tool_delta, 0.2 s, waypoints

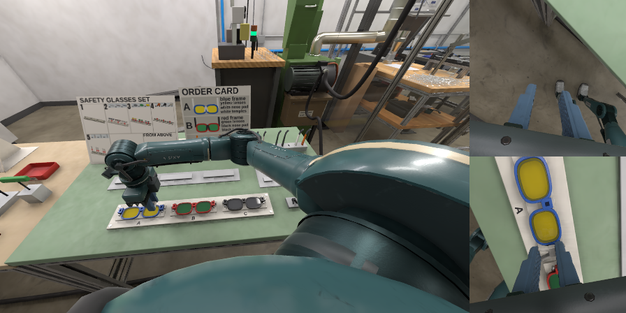R -269 459 278, -1 100 -2, -9 1 100, 21. L -525 394 43, 0 100 1, 82 0 57, 32. Base. Head -40 42. Camera 526, 0 67 74, 100 0 0

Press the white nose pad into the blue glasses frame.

R542502508500501500490 L500500500 B500500500
